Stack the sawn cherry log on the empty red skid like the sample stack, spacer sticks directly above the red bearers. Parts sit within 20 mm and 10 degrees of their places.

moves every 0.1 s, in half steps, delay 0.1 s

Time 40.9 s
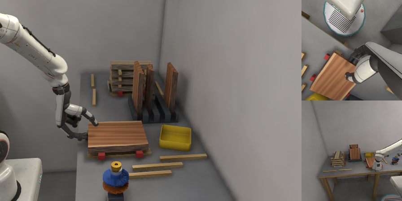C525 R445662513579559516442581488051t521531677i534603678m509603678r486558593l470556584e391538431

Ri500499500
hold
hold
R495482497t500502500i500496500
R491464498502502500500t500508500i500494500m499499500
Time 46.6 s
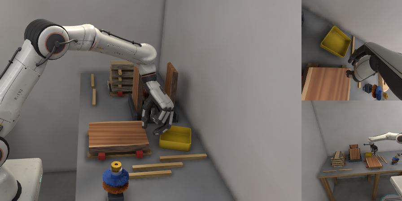C525 R510654513471594483591522466030t521540676i533593678m509592678r486557594l470556584e428556461

R539502489508536488500
R538504488508534488500
R537502484507534486500
R536502480505534487500
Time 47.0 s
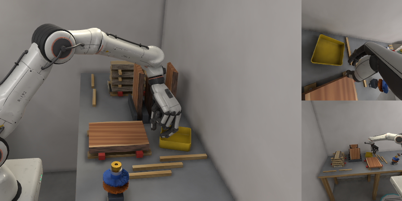C525 R520655512476597496581518444030t521540676i533593678m509592678r486557594l470556584e432559462

R538502479505534487500
R540502477507534486500
R540502475507534486500
R539500473505534485500
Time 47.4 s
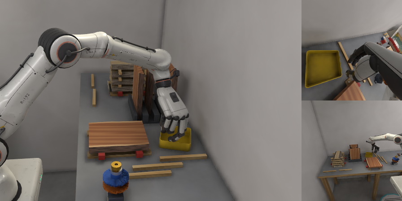C525 R529656509486599506565514425030t521540676i533593678m509592678r486557594l470556584e436562462

R537502473505534485500
R538502475505534487500
R538500475505534487500
R538504475507534486500
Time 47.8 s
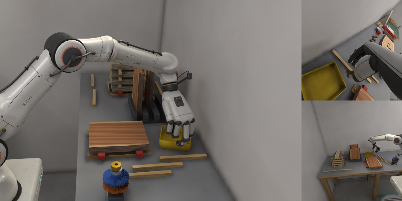C525 R538657504499599512545511411030t521540676i533593678m509592678r486557594l470556584e440565461

R532516479505530487500
R527528482504524489500
R516534488503514493500
R503530495
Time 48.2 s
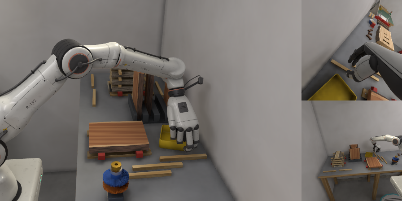C525 R547661500512598515524512404030t521540676i533593678m509592678r486557594l470556584e445570462

R498518498
hold
hold
hold
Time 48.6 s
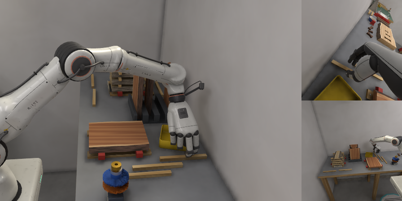C525 R547665499513598515523512403030t521540676i533593678m509592678r486557594l470556584e446572462

hold
R497510497500502500500
R497524495
R497532497
R497532497
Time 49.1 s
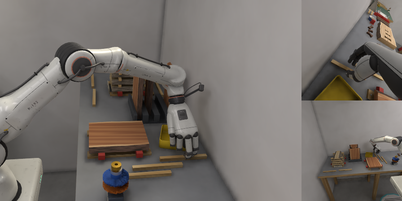C525 R547668499513598515522512403030t521540676i533593678m509592678r486557594l470556584e446572463

R498526498
R498520498
R498516498
R497514497
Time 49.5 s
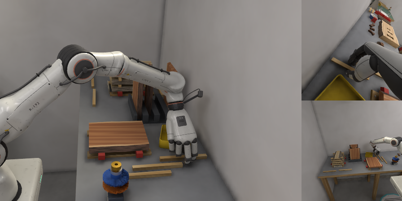C525 R547674499513598515522512403030t521540676i533593678m509592678r486557594l470556584e448574464

hold
Rm501503501
R496508501m501504502
hold
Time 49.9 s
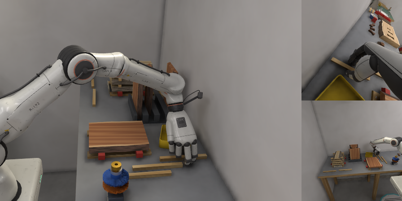C525 R547675498513598515522512403029t521540676i533593678m509590676r486557594l470556584e448575464

Rt500502500i500497500m500502503
Rt500504500i500495500m500499502
Rt500504500i500495500
Rt500504500i500495500m500498501
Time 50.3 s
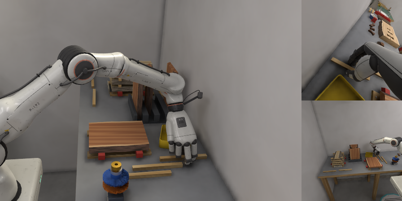C525 R547675498513598514522511403025t521543676i533589678m509589676r486557594l470556584e448575464

Rt500504500i500495500m500498502
Ri500495500
Rt500504500i500495500m500499502
Rt500504500i500495500m500498502
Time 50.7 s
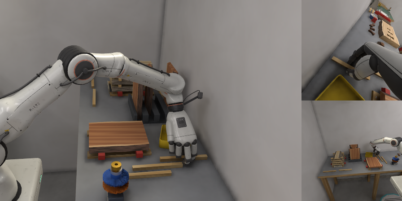C525 R547675498513598514522511403016t521547676i534583678m509585676r486557594l470556584e448575464

Rt500499500i500500499m500498501
Ri500500499m500498501
Rm500497501
Rt500502499m500502501
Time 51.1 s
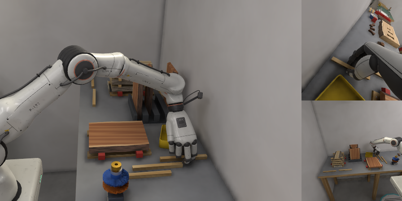C525 R547675499513598515522512403015t521546677i534583678m509582676r486557594l470556584e448575464

Rt500507499i499498500m500502501r499500498l500500499
Rt501511497i499496499m500501500r500500496l500500496
R496504499t501511497m500499500r500500496
R498490498i499495498r500500496l501501496
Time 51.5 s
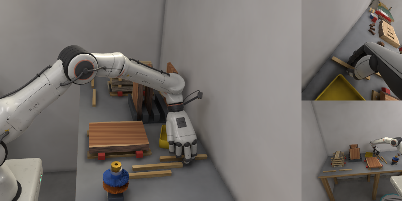C525 R547675499513598515522512403012t521549676i533582678m509582676r486557591l470556582e448575464

R498468498r500500496l501501496
R496436501500498500500t500506499r500500496
R488414503500492500500t501504499i500496499r500501496l500501497
R475418509500480500500t501505499r500501496l500501497
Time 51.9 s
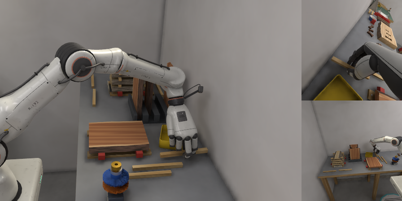C525 R547666499513598515523512403012t521549676i533582678m509583677r486557586l470557577e446572463

R464430514500470500500t501507498r499501496l500501497
R459456517500466500500t501508498i499496499m499497499r499501496l500501497
R457478518500464500500m499496499
R453492520502462502500t501508498i499495498r500502498l500501498
